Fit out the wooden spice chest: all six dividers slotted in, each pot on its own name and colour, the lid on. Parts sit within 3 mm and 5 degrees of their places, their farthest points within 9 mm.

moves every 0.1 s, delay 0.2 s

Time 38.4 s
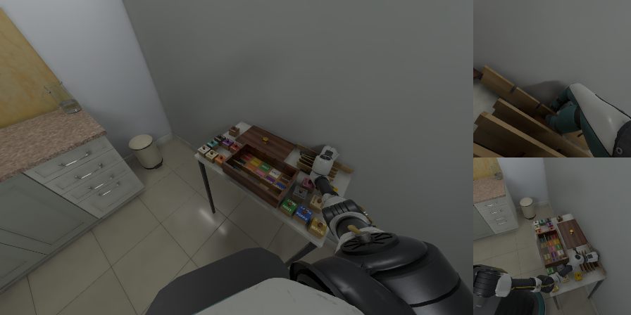C548 R624668401532587538555450567000t513540623i517554625m506554625r490540561l480537556e578615292

Ri503481491
Rt506532484
R498500501
hold
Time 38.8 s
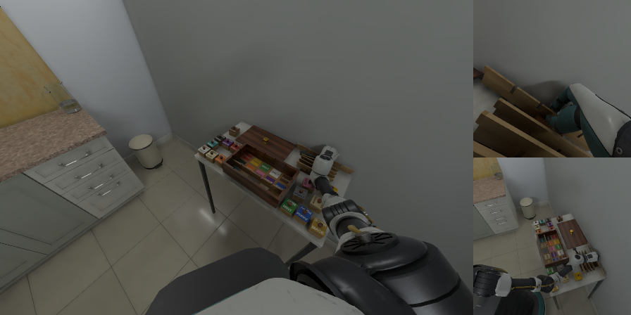C548 R624668401532587538556450567000t515540624i520554625m506554625r490540561l481535558e578615292

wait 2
R497498501
R497494501
R496486501
R494476501
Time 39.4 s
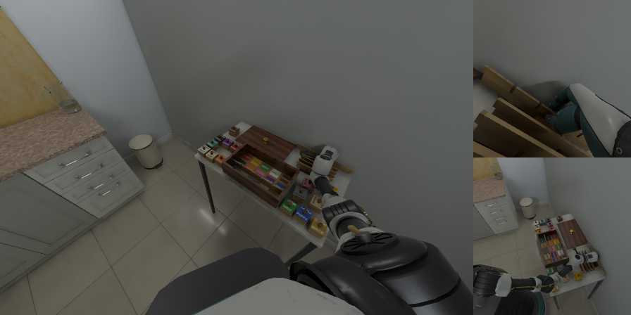C548 R624667401531587538556451567000t515540624i521554625m507554625r490540561l481535558e578615291

R486463499
R476456496499500501500
R461458491497499502500l500500501
R451463488496499503500
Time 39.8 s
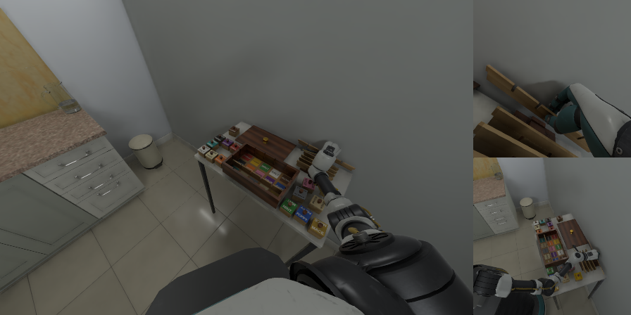C548 R620656400531587538556451567000t515539624i521554625m506553624r490540561l481535558e582616286

R443473486496499503500
R439480486496500503500
R438487486496500503500
R436491486496500503500
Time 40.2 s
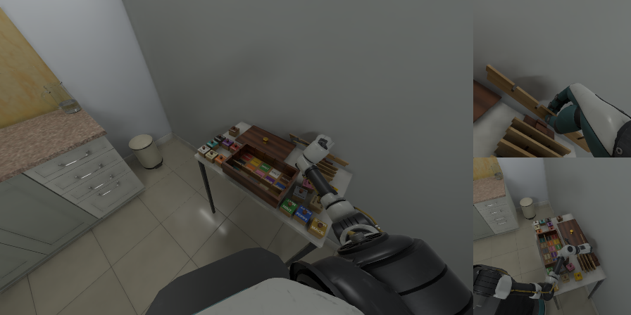C548 R600645396527590534557457570000t515539624i521554625m506553624r490540560l480535559e581619282

R436495485496499503500
R437497485496499504500
R438498485496499504500
R439500486496500503500
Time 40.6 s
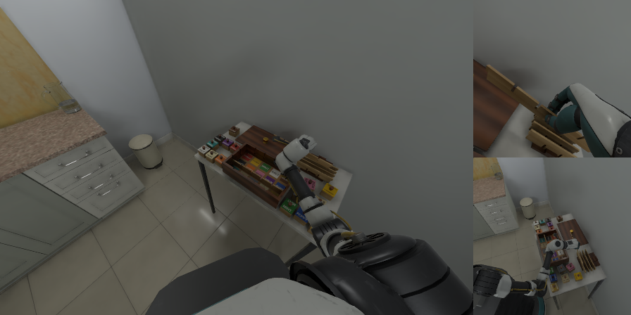C548 R576643390523593529558463572000t515539624i521553625m506553624r490540560l480535559e566627281

R438501486496500503500
R438502486496500503500
R443504487497499503500
R452506488497499503500
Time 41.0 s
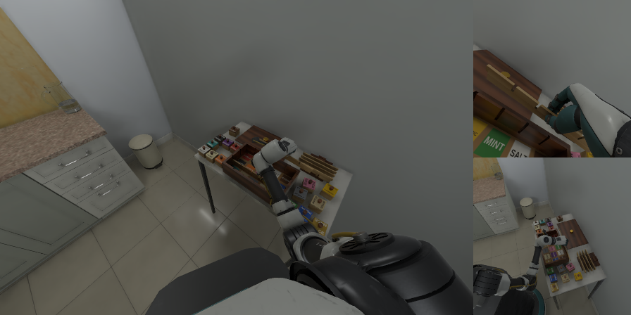C548 R552644384519595524560469574000t515539624i521554625m506553624r490540560l480535559e544631280

R465507491
R479506494499500502500
R490506497
R496504498
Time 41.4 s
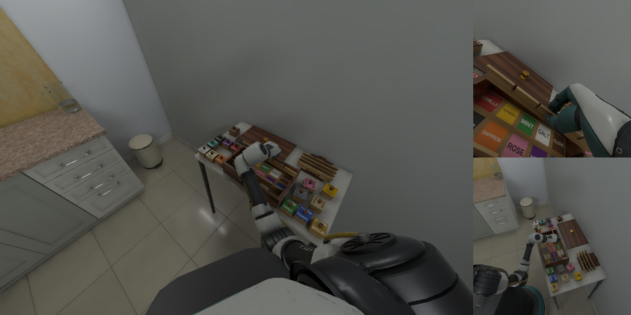C548 R538647381516596522560473575000t515539624i521553625m506553624r490540560l480535559e532632277

hold
hold
hold
hold
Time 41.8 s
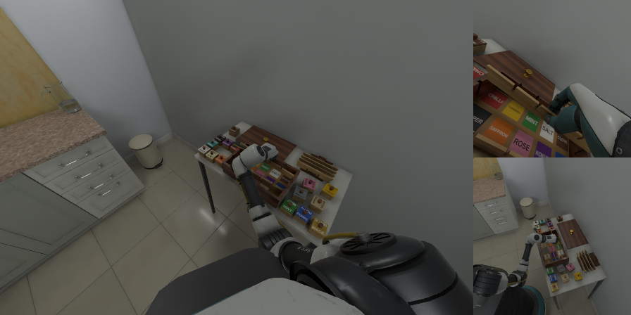C548 R537648381515596522560473575000t515539624i521554625m506553624r490540560l480535559e531632276

hold
hold
hold
R500497498
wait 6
R500498499497499502500
R501498499494497505500
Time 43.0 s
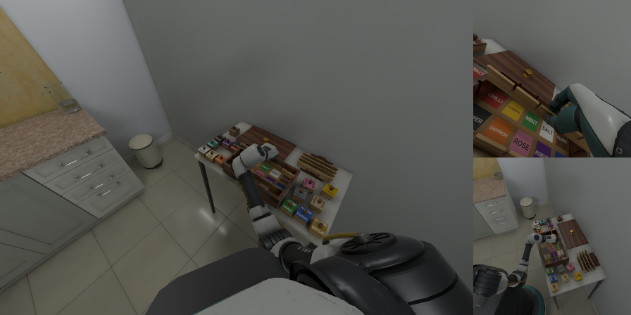C548 R537648380515596522560473575000t515539624i521553625m506553624r490540560l480535559e531632276

R502498500492496507500
R502499499492496507500
R501499499
R500500499
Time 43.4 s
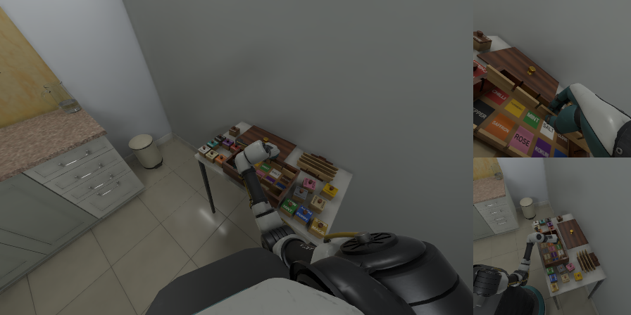C548 R537648380507599513558485580000t515539624i521554625m506553624r490540560l480535559e534631280

R499502498
R498502498
R499501499
R500501501499499499500
